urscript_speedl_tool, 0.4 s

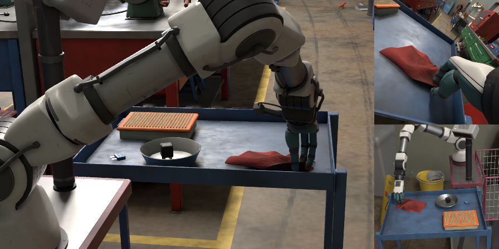R 232 553 1315, 0 100 0, 32 0 95, 18, tips 15 31 124, 21 64 126, 4 63 125, -13 63 122. Camera 576, -1 32 95, 100 3 0

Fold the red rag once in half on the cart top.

speedl(in_tool([-0.001, -0.002, -0.021, 0.00, 0.00, 0.00]), a=5)
rq_move(200)
set_thumb([0.000, -0.005, 0.000])
set_index([0.000, 0.003, 0.000])
set_middle([0.000, 0.005, 0.000])
set_ring([0.000, 0.004, 0.000])
